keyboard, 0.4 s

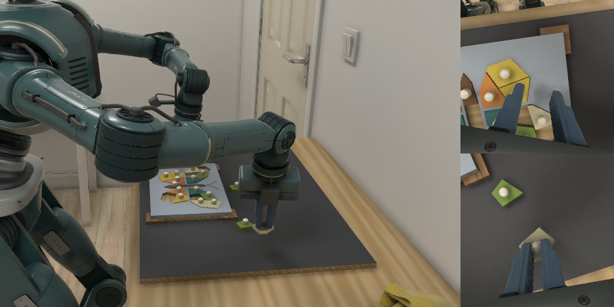R 87 498 885, -1 98 22, 100 1 1, 11. L -120 501 1214, -21 98 5, 20 0 98, 32. Base. Camera 571, 1 37 93, 100 -4 0

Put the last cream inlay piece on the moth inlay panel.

R> a38 r4 w101 q23 x11 L> a25 r4 w104 q28 z4
